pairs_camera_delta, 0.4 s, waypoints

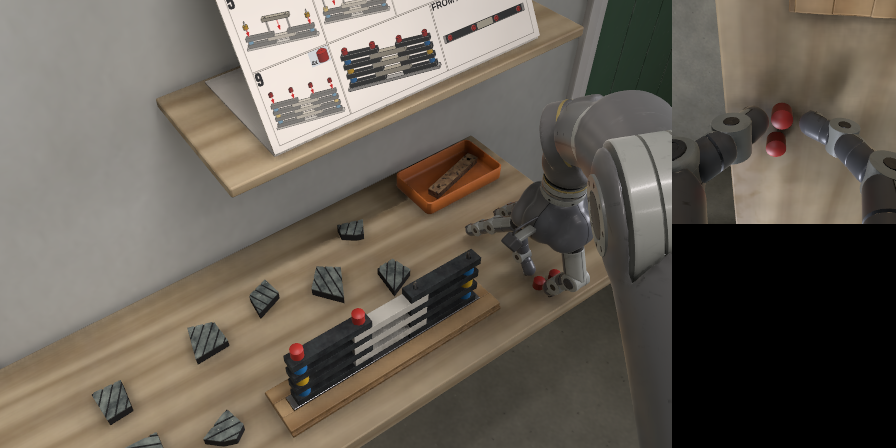R 316 77 1042, 5 69 73, -55 -59 59, 24, tips 0 -24 176, 30 125 157, 0 22 178, -30 124 157. Base. Camera 847, -6 -70 -72

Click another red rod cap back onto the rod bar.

position x=+0 y=+5 z=+4 rotation rx=+0.1 ry=+0.0 rz=+0.0 grip=-23 thumb thumb_x=+0 thumb_y=+7 thumb_z=+0 index index_x=+0 index_y=+0 index_z=+0 middle middle_x=+0 middle_y=-7 middle_z=+0 ring ring_x=+0 ring_y=+0 ring_z=+0 | base forward=+0 left=+0 turn_left=+0.0
